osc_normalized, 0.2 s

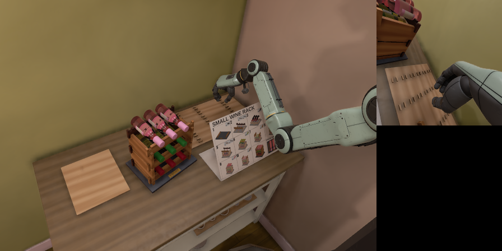R 726 85 227, 12 -8 -99, 68 74 3, 21, tips 19 36 148, 31 76 150, 8 77 149, -13 48 80. Base. Camera -182 585 1012, 68 -24 -70, -28 -96 6

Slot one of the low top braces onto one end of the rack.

[0.081, -0.181, -0.186, -0.088, 0.069, -0.187, 0.62, 0.000, 0.000, 0.000, 0.000, 0.000, 0.000, 0.000, 0.000, 0.000, 0.000, 0.000, 0.000, 0.000, 0.000, 0.000]
